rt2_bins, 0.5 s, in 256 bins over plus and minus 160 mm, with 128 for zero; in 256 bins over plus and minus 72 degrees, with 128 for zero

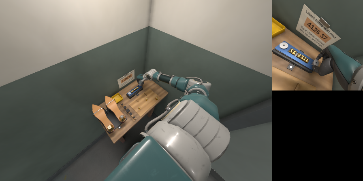R 499 -457 884, 0 0 -100, 100 1 0, 11, tips 16 29 124, 15 64 125, 7 45 63, -10 43 56, -22 42 51. Base. Head -42 55. Camera 107 -54 1580, 42 -38 -82, -67 -74 0

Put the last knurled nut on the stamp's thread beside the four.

0 128 128 127 128 128 127 255 128 128 128 128 128 128 128 128 128 128 128 128 128 128 128 128 128 128 128 128
